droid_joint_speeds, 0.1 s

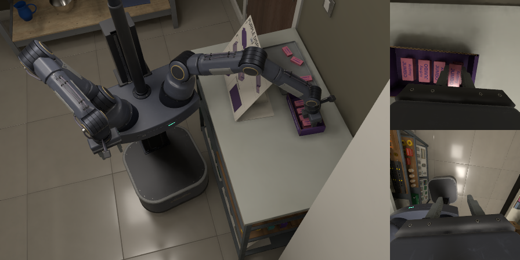R joints -9 -5 2 117 -20 73 18, 317 -226 283, 0 0 -100, 0 -100 0, 60. L joints 30 51 -32 63 7 44 23, 448 655 38, 5 20 -98, 96 -28 0, 29. Torso joints 580. Base. Camera 1081 -146 1545, -48 17 -86, 43 90 -6

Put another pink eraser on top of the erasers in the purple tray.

[0.00, 0.00, 0.00, 0.00, 0.00, 0.00, 0.00, 0.46, 0.00, 0.00, 0.00, 0.00, 0.00, 0.00, 0.00, 0.60, 0.000, 0.000, 0.000, 0.00]
